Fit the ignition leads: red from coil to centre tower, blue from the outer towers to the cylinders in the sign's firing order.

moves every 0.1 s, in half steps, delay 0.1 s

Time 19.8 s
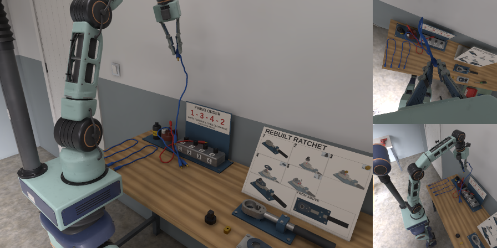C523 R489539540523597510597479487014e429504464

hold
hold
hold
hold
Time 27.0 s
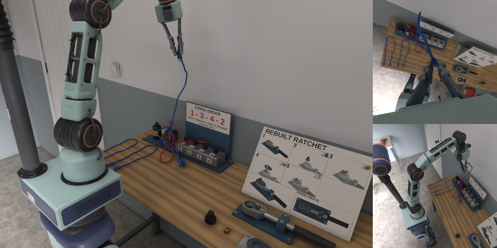C523 R491540537521597511597480490014e429504463

R557508421498482510500
R563506413496480509500
R566504407498478508500
R565506409499478506500
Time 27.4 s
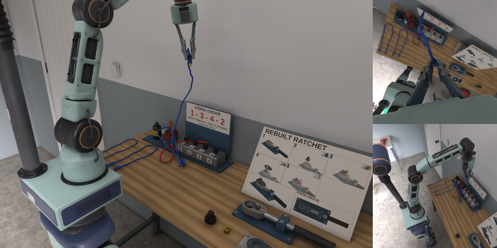C523 R504541519512599511599487505014e433503458

R565506409500476504500
R564506406504474502500
R560512405505472498500
R552518403506472496500
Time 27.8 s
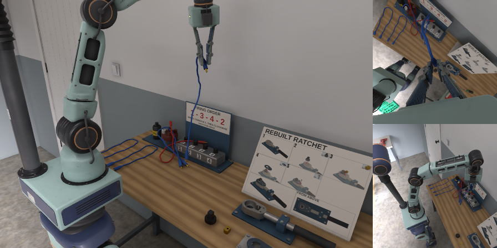C523 R518543498507599515597489523014e438504454

R542526405508470493500
R531536406510468489500
R518550411510470487500
R504560427510472487500
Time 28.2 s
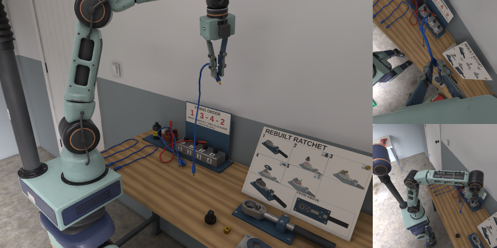C523 R527550477509597524588481544014e437503448

R493572450508478488500
R487582472506486492500
R491586496503494495500
R500588513
